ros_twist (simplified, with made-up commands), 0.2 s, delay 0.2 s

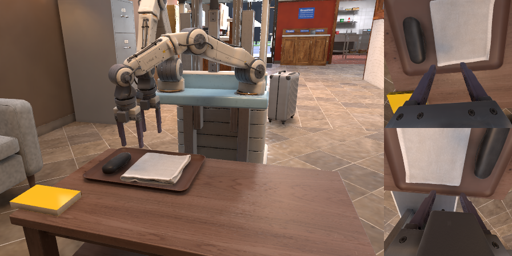R 546 -174 147, -12 0 -99, 0 -100 0, 56. L 705 -177 145, -13 0 -99, 0 100 0, 56. Camera 1528 287 500, -91 -27 -31, -28 96 -2

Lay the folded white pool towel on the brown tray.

finished: true
